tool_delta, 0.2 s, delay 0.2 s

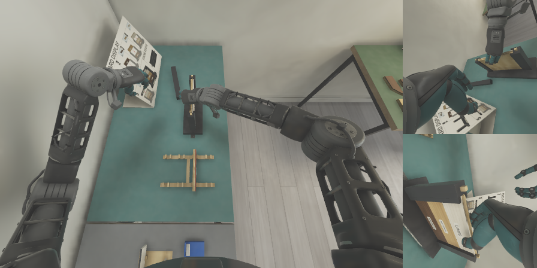R -48 615 446, 1 70 72, -99 11 -9, 35, tips 15 22 124, 21 72 126, 4 72 125, -13 72 122. L -250 490 386, -21 95 23, -67 3 -74, 37, tips 16 -24 123, 21 -74 125, 4 -78 125, -12 -81 122. Base. Camera 790, 0 93 37, 100 0 0

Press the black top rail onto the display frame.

R466459445498502500501t500500500i500500500m500501500r500500499 L508418536519481543515t499511501i500494500m500498500r500500500 B500500500
